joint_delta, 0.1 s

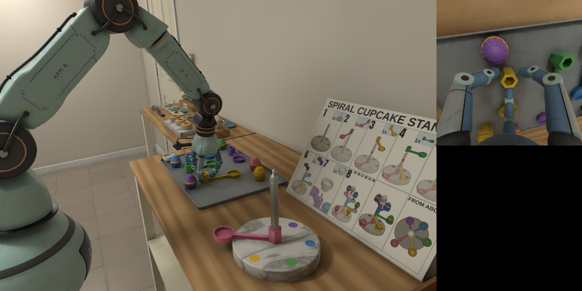R joints -9 37 101 15 40 -54, 482 126 914, -7 17 -98, 62 78 9, 38, tips 0 -27 146, 24 14 146, -23 13 147. Torso joints 314. Base. Camera 140 -759 1344, 39 86 -33, 90 -44 -8

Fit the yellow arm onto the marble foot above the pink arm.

R501500501500498499492t500504500i496498500m505497500 B500500500
